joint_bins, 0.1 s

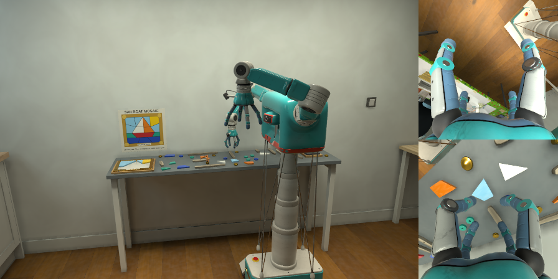R joints 22 102 -60 127 76 -53 115, 249 -470 121, -1 0 -100, 24 -97 0, 58, tips 0 -36 123, 35 0 123, 0 36 123, -35 0 124. L joints 92 92 -62 99 -68 110 -57, 386 428 485, 0 0 -100, 0 -100 0, 126, tips 0 73 123, 73 0 123, 0 -73 123, -73 0 123. Torso joints 551. Base. Camera 676 1601 738, -12 -96 -26, -99 13 -2

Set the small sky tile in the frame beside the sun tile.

128 128 128 128 128 128 128 118 128 128 128 128 128 128 128 128 128 128 128 128 128 128 128 128 128 128 128 255 128 128 128 128 128 128 128 128 128 128 128 128 128 120 128 128
